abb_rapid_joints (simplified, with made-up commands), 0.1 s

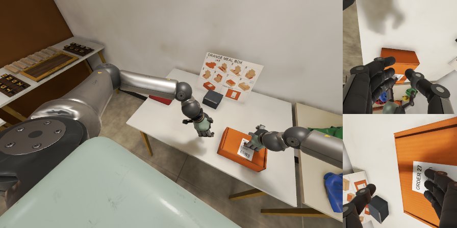R joints 86 36 -119 97 -37 -35 -40, 642 -181 135, 57 2 -82, -82 -2 -57, 90, tips 0 -55 145, 23 53 147, 0 53 147, -23 54 147. L joints 70 43 -90 113 -50 -25 -18, 520 53 184, 32 -40 -86, 93 30 21, 18, tips 0 19 145, 23 -17 146, 0 -17 146, -23 -17 146. Torso joints 847. Base. Head 32 53. Camera 119 39 785, 51 32 -80, 52 -85 0
T_ROB_R: MoveAbsJ [85.8,36.1,-118.6,96.9,-37.4,-35.3,-40.2], v10, fine, tool0;
T_ROB_R: g_MoveTo 90.5;
T_ROB_R: Set_thumb [0.0,-54.8,145.1];
T_ROB_R: Set_index [23.0,52.9,146.8];
T_ROB_R: Set_middle [0.0,53.3,146.7];
T_ROB_R: Set_ring [-23.0,53.7,146.8];
T_ROB_L: MoveAbsJ [70.1,42.7,-89.8,113.3,-50.4,-25.2,-18.4], v10, fine, tool0;
T_ROB_L: g_MoveTo 17.7;
T_ROB_L: Set_thumb [0.0,18.6,144.8];
T_ROB_L: Set_index [23.0,-17.0,146.3];
T_ROB_L: Set_middle [0.0,-16.8,146.4];
T_ROB_L: Set_ring [-23.0,-16.7,146.5];
Set_torso [846.9];
Set_base [0.0,0.0,0.0];
Set_head [31.6,52.7];

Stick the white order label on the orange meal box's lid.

T_ROB_R: MoveAbsJ [87.0,36.9,-117.9,98.3,-39.2,-35.1,-39.4], v60, fine, tool0;
T_ROB_R: Set_thumb [0.0,-54.3,145.0];
T_ROB_R: Set_index [23.0,52.9,147.1];
T_ROB_R: Set_middle [0.0,53.4,146.9];
T_ROB_R: Set_ring [-23.0,54.0,146.9];
T_ROB_L: g_MoveTo 28.5;
T_ROB_L: Set_thumb [0.0,25.7,144.8];
T_ROB_L: Set_index [23.0,-23.6,146.3];
T_ROB_L: Set_middle [0.0,-23.9,146.4];
T_ROB_L: Set_ring [-23.0,-24.3,146.5];
Set_base [0.1,-0.2,0.0];
